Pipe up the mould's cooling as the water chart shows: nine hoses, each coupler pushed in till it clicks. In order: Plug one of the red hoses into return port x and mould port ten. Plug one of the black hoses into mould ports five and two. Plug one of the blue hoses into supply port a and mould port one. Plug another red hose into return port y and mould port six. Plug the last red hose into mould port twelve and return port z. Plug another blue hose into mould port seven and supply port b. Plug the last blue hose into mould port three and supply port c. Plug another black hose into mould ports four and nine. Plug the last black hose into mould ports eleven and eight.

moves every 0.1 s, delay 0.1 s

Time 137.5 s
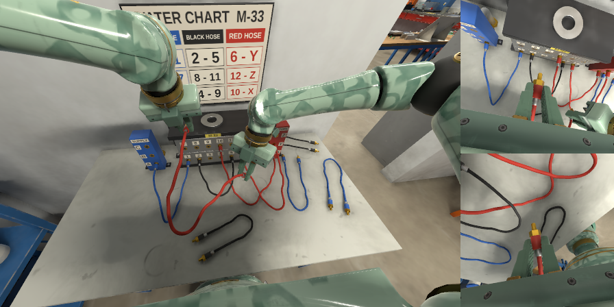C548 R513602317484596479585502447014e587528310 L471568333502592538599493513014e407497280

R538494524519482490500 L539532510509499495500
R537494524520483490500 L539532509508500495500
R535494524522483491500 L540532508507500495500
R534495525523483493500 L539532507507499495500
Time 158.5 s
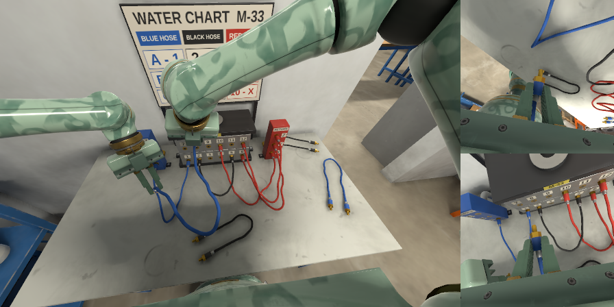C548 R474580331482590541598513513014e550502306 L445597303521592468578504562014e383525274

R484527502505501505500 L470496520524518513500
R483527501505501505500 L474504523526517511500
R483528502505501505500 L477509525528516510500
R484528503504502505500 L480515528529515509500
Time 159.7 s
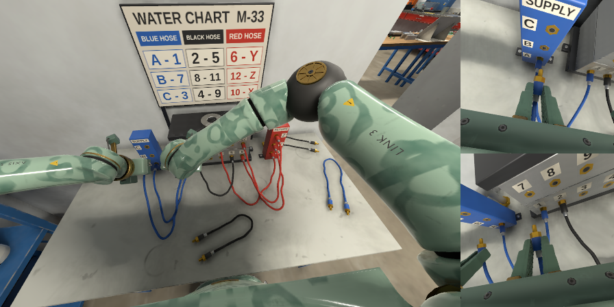C548 R457614337472580553596525513014e533532311 L420616334492582556599500514014e372542262

hold
hold
hold
hold
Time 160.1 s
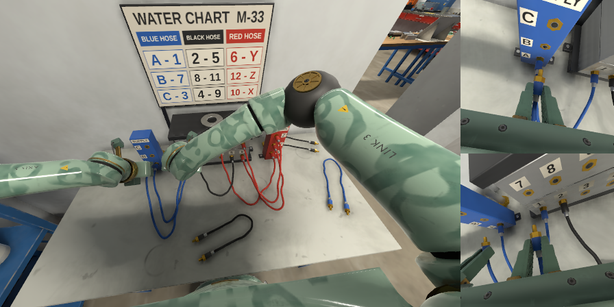C548 R456615337472579554596526513014e534535311 L420620335492582557599500513014e373544264

R500498507 L499499504498500500500
R500497514 L499499509497500500500
R500497521 L499498515496500500500
R500496524500500499500 L498498518497500501500
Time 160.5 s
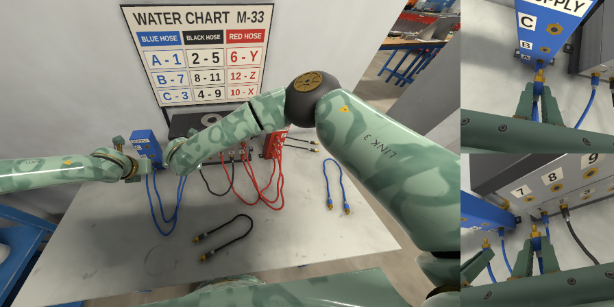C548 R456615341472580554596525513014e534535311 L420620338492583555599500513014e374543265

R499497521 L498498516498501501500
R498499515 L498500511
R498501511 L499501509
R499501509 L499502509
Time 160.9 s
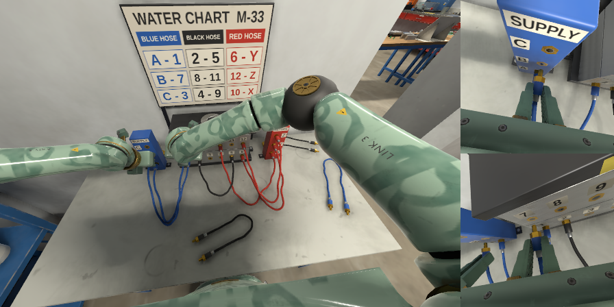C548 R456614349473580553596524513014e534537311 L419620344492585552599501513014e377542269

R499501508 L499502508
R499501507 L499501507
R499500507 L499500507
R499501508 L499501508
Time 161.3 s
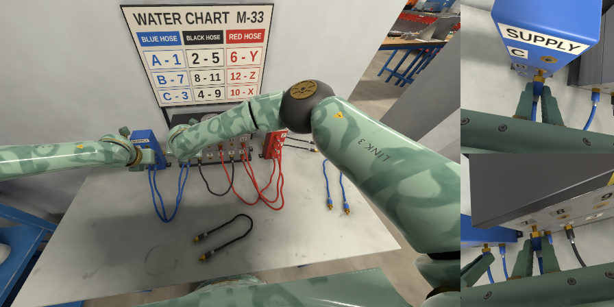C548 R455615353472580553596524513014e533538312 L418620347492585553599501513014e378543271

R500501507 L499501507
hold
hold
R499501507e497499499 L499501507
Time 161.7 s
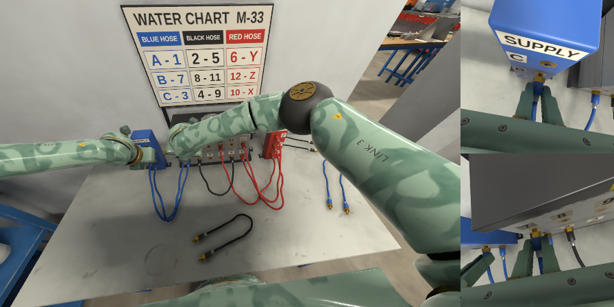C548 R455615354472580553596524513014e533539312 L418620348492585552599501513014e379543272

R499501511 L499501511
R499501514501500500500 L498501514
R499501516 L498501516
R498501516 L498501515
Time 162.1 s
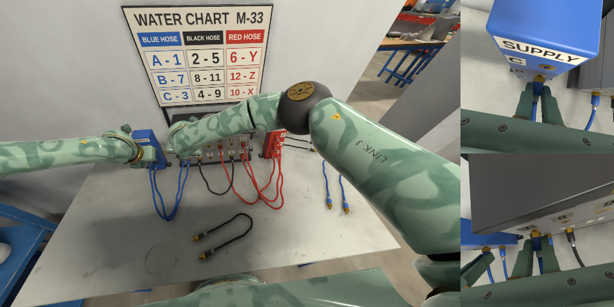C548 R455614356473580553596524513014e532539312 L418620351492585551599501513014e379543274

hold
L498501512502500500500
hold
R499501512
R499501511 L499501511
R500500506 L499500505501500500500
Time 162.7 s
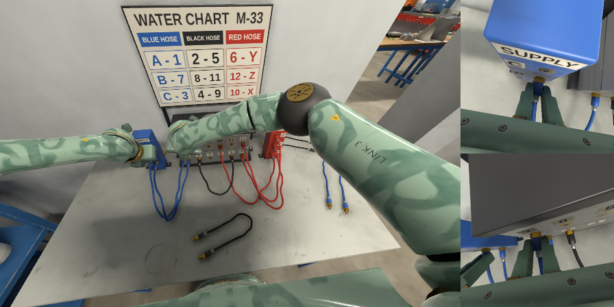C548 R454614357473581553596524513014e532539312 L418620351492586550599502513014e380542275

R500500500500500500512 L500500500500500500512
R501500499 L500500499500500500500
hold
L500499498
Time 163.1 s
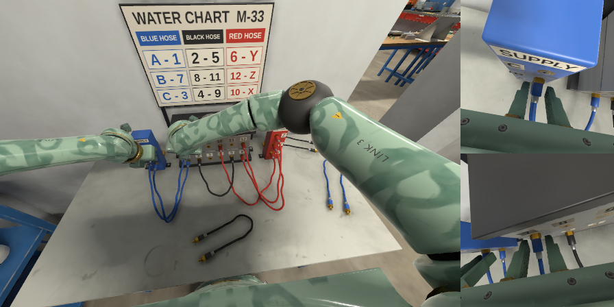C548 R455614355473581552596524513026e533538311 L418620349492586550599502513026e379542272

R501497498 L500497498
R504487498 L500488498
R510475497500498500500 L502476497500499500503
R523467493500491500500e533469507 L506464491500496500500e497479496
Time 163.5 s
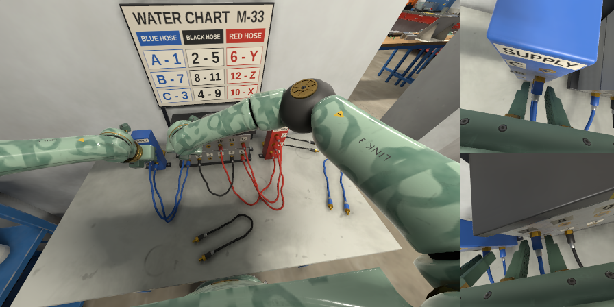C548 R456613354473581553596524513026e534537311 L418618348492586550599501513026e379541272

R537466488500484499503 L510460482498491500503
R550472485500477498500 L518470471493483498500
R558479483500471497500 L525484463487477496500
R562486482500468496500 L524493468481478493500
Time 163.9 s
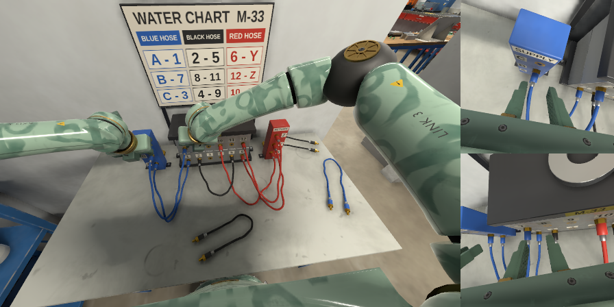C548 R469600350464581546592523532029e554525314 L422604342488588546597500526032e379532271

R563491481500467496500 L519494477478482491500
R563494480500466495500 L513497485481487491500
R563497480501466495500 L510499491487492493500
R564499481501466496500 L506501495493496496500
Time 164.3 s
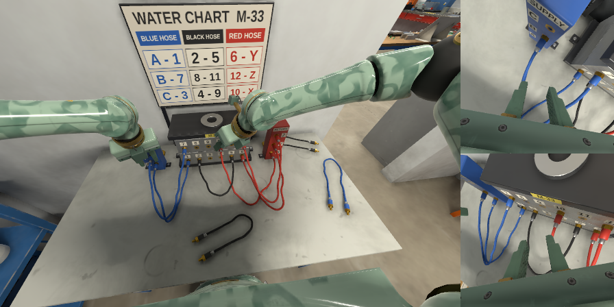C548 R495596342452584526569518570029e585521309 L430602331489598518587500550032e384527276

R564501481501466497500
R565502481502465497500
R565505481503464497503e540517469
R565507482503464498500e532514471
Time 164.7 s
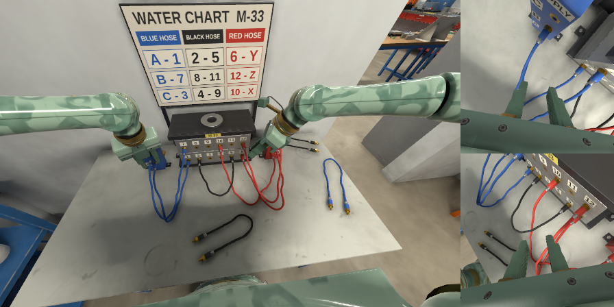C548 R521596334449586503529513595029e609529297 L432602330493599512585500553032e385527277

R565508483503464499500e526513473
R565511484503464501500e521512476
R564513485503463502500
R563517485502463502500
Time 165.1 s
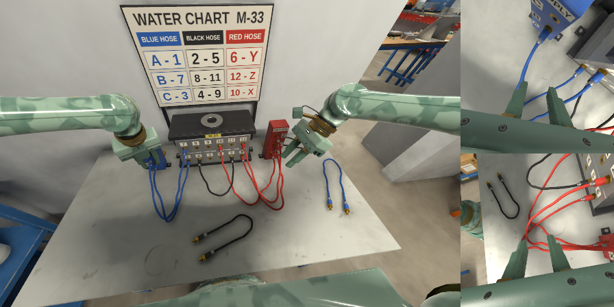C548 R548599327453587482478508597032e621536285 L432603331493599512585500553032e385527277

R562519486501463503500
R561523487500463504500
R560528488500463504500
R558535489500464504500
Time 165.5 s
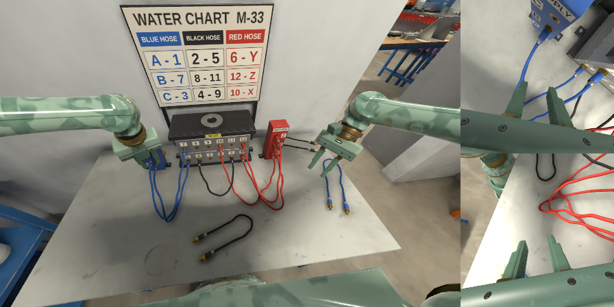C548 R573607322463585462432504573032e625540281 L432603331493599512585500553032e385527277

R552541491499468503500e493514509
R539546493498476502500e489517514
R526548495499484501500e488520514
R513541496500492500500
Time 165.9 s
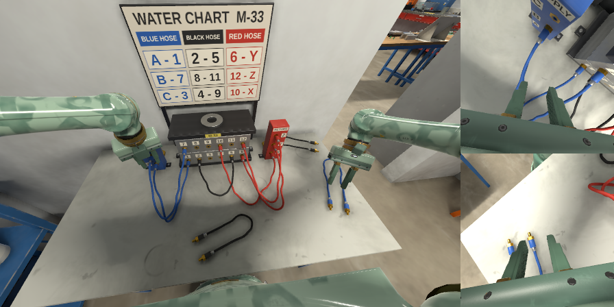C548 R594622318479582447407500537032e622546284 L432602330492599512585500553032e385527277

R505530498
R501516499
hold
hold
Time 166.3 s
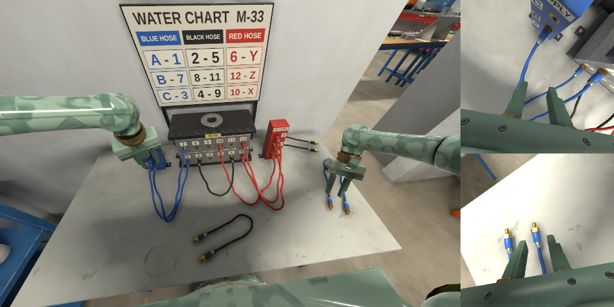C548 R598635317482582445405500530032e619552287 L432602330492599512585500553032e385527277

hold
R499506494501500500500
R499514489502500499500
R499518489
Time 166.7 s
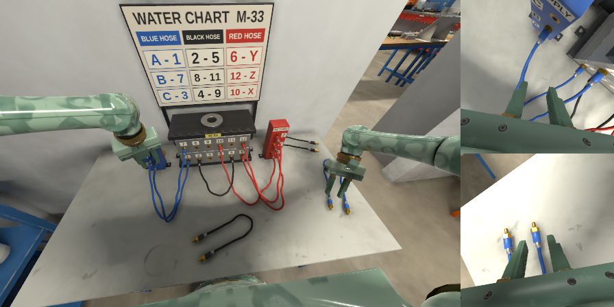C548 R598636317482582446405500530032e619552287 L432602330493599512585500553032e385527277

R500518494
R500513498
R499507500
R499502500
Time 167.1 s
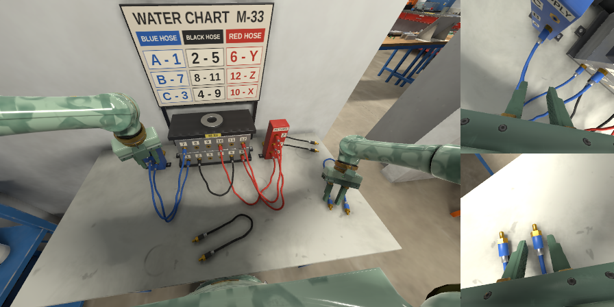C548 R597643314483583447405500530032e619555286 L432602330492599512585500553032e385527277

hold
hold
R500501500501500500467
hold
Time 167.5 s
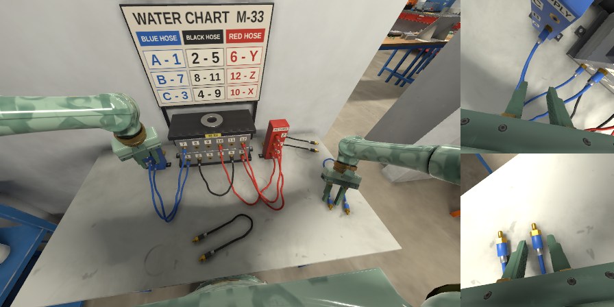C548 R597644314483583447405500530033e619556286 L432602330492599512585500553032e385527277

hold
hold
hold
hold
R499487503500503500500
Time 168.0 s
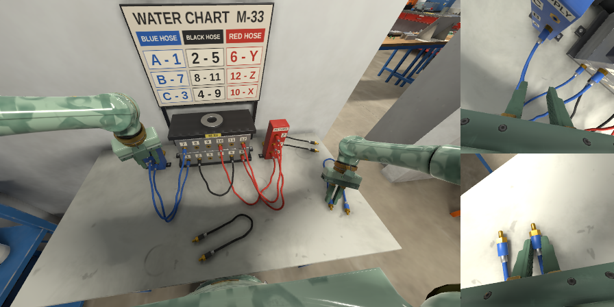C548 R598644314484583447405501530014e619555286 L432602330493599512585500553032e385527277

R498473508501507500500
R496458516502515499500
R494450524502524499500
R492444532502531498500e508477493
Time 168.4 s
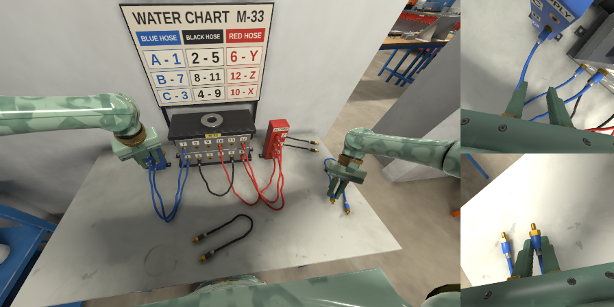C548 R596634317479585451409500541014e622551283 L432602330492599512585500553032e385527277

R491442537502535498500e506475494
R490440539503538497500
R492441538503539497500
R494440535502539496500
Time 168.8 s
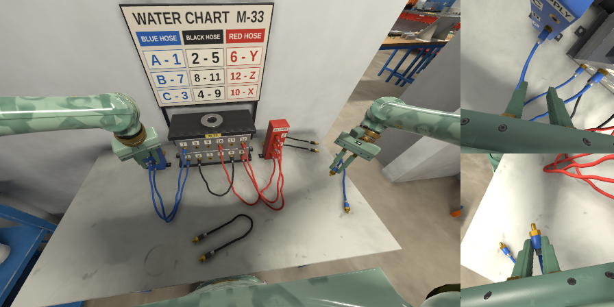C548 R593611332462588470439501579014e625541280 L432602330492599512585500553032e385527277

R496439532501539496500 L500499500
R497437527501539496500 L500495500
R500436522500539496500e503478491 L500491499499499499500e500498500
R502435516499539495500 L503487495498498498500e500491499
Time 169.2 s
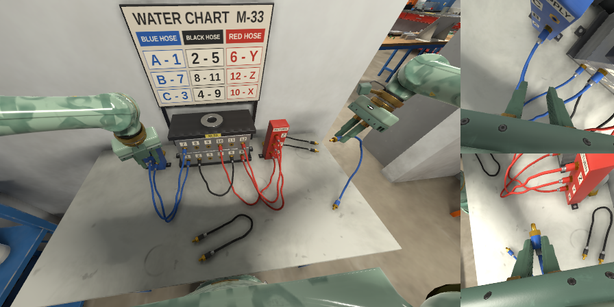C548 R591586346458591496491500600014e627534277 L432602330492599512585500553032e385527277

R503434512498539495500 L507487492497496497500
R505435509498539495500 L511489490495494495500
R506434506497539496500e493471500 L514493488493492494500
R507433502496538496500e489465501 L515497486493491493500
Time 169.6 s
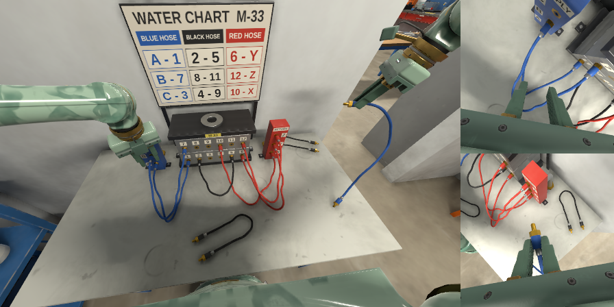C548 R592558352468593517547500588014e627524275 L434596328497600507582499557032e385523277

R505433498496538497500e485460502 L515499485493491492500
R494440496496535497500 L515501485493492492500
R482447494496531498500 L516502485494492492500
R474459494496524498500e476467507 L516502486494492491500
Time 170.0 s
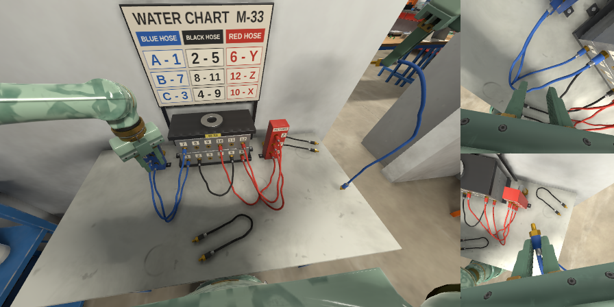C548 R594531352484595526586500552014e621509275 L441596322507600497574497568032e385523277

R471469495497519499500e477474509 L515502486494492491500
R463483495498511500500 L516502486494491491500
R456494494499505500500 L516503486495491491500
R446500493500502500500 L516504486495492491500
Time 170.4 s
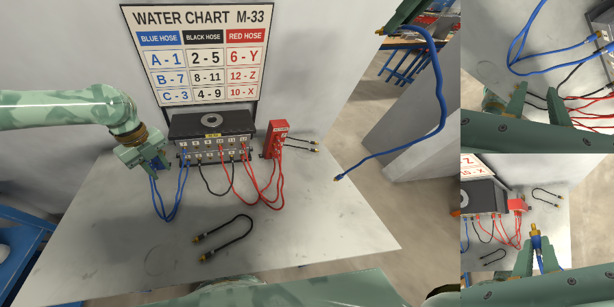C548 R582517350494597525597500526014e612497278 L448597316520598491564494576032e384525276

R440500492500502501500 L515505486496492491500
R437500490499502501500 L514506487496491490500
R436500489499502501500 L513506487497491490500
R436500488500502501500e469487513 L512507487497491490500
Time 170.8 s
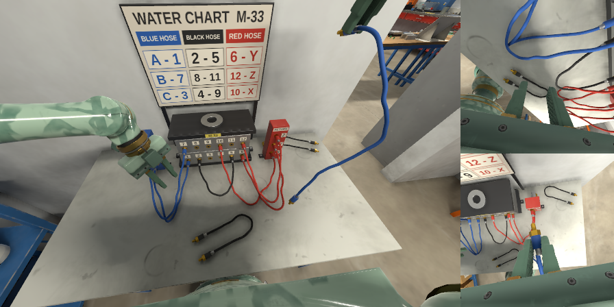C548 R558517347495597525598499522014e603491281 L454600311534593488553491584032e381529274

R436500486500502501500e466488513 L513508487497491490500
R436500485499502501500 L511510488498491491500
R436500484499502501500 L509511489499491491500
R437500484500502500500 L507513489499491492500
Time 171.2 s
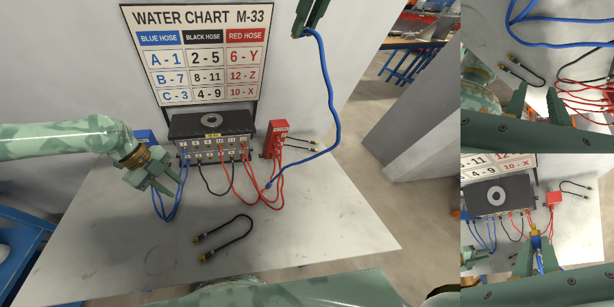C548 R531517341496597525598500518014e588485286 L459603306548587490540488591032e378534270

R439499483500502501500e457494510 L506515489500491493500
R449499485 L505517490500491493500
R462504489500501501500 L505518491500492494500
R468525490 L507518492500493495500
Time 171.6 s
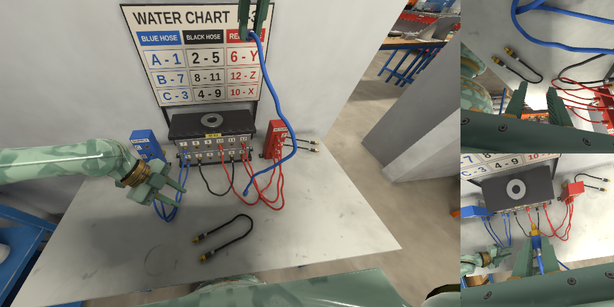C548 R507517335497597526599500515014e571481289 L462610302558581497527485595032e374540266

R470549490500501500500 L509518493501493495500
R475562492 L511519494501494496500
R483560494499501501500 L512518495501496497500
R492546496 L512515496
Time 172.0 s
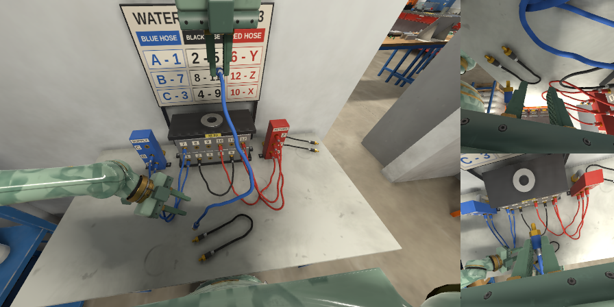C548 R494534332498596526599499514014e564484293 L466618299563577503516483597032e374546264

R498531498 L512513497500499499500
R500524499 L510509498
R500523499 L507506499
R500515499 L503503500
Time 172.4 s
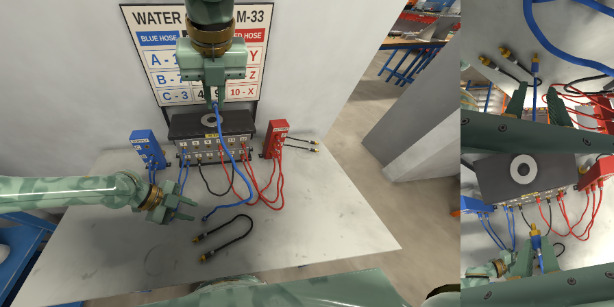C548 R492550331497597526599500513014e563490298 L470624298565576504514482597032e376550267

R501505500
R501500499
hold
hold
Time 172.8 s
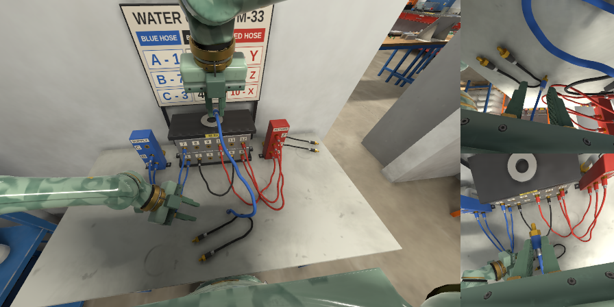C548 R492554331497597526599500513014e563491299 L471625298565576505514482597032e377551268

hold
hold
hold
hold
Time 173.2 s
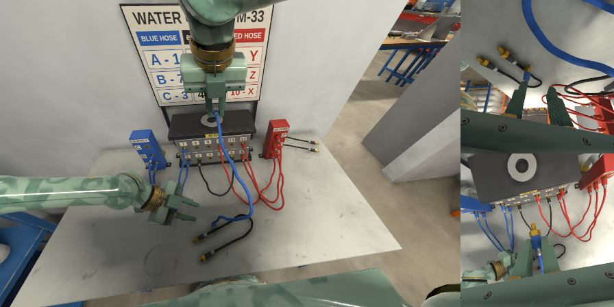C548 R492554331497597526599500513014e563491299 L471625298565576505514482597032e377551268

hold
hold
hold
hold
